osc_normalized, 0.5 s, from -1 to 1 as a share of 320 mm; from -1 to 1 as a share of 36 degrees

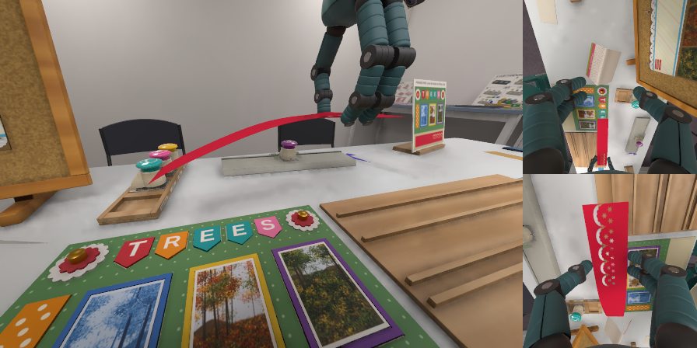R 383 -173 922, -1 -1 -100, -100 1 1, 49, tips 0 -34 146, 12 33 147, -12 33 147. L 399 294 1044, 0 0 -100, 100 0 0, 67, tips 0 43 146, 12 -41 146, -12 -41 146. Base. Head -14 24. Camera 184 -23 935, 89 -23 -41, -25 -97 0

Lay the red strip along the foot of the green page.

[-0.129, 0.255, -0.017, 0.003, -0.002, 0.028, 0.24, 0.000, 0.000, 0.000, 0.000, 0.000, 0.000, 0.000, 0.000, 0.000, 0.000, 0.000, 0.000, 0.000, 0.000, 0.000, -0.07, 0.000, 0.000, 0.000, 0.000, 0.000, 0.000, 0.000, 0.000, 0.000, 0.000, 0.000, 0.000, 0.000, 0.000]
